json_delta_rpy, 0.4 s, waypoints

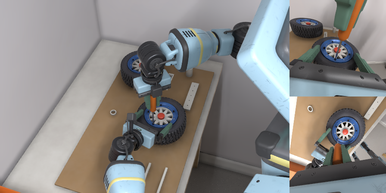R 540 20 186, 0 1 -100, -48 -88 -1, 23. L 537 15 98, 10 -96 -27, -99 -10 0, 110. Base. Camera 43 627 1078, 45 -51 -74, -78 -63 -4

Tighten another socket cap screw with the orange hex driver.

{"right": {"position": {"x": 1.1, "y": -0.7, "z": -5.0}, "rotation": {"roll": -0.2, "pitch": 0.4, "yaw": -22.6}, "grip": 0.19}, "left": {"position": {"x": -0.6, "y": -0.2, "z": -5.0}, "rotation": {"roll": 0.6, "pitch": 0.5, "yaw": -0.1}}, "base": {"forward": -0.1, "left": -0.1, "turn_left": 0.0}}
